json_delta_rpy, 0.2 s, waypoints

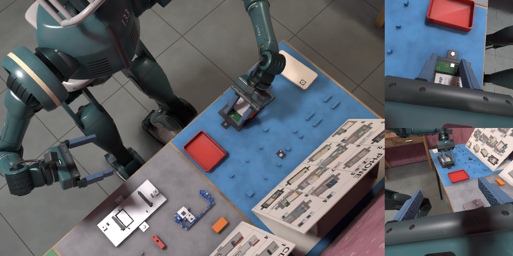R 287 -232 201, 35 88 -32, 94 -30 18, 110. L 436 147 37, -5 -69 -72, -100 7 0, 43. Base. Camera 791 -321 1400, -29 24 -93, 73 68 -5

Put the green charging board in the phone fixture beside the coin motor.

{"right": {"position": {"x": 0.2, "y": -0.1, "z": 0.5}}, "left": {"position": {"x": 0.0, "y": -0.2, "z": -2.6}, "rotation": {"roll": 0.0, "pitch": 0.2, "yaw": -0.2}, "grip": 0.37}, "base": {"forward": -0.1, "left": 0.0, "turn_left": 0.0}}
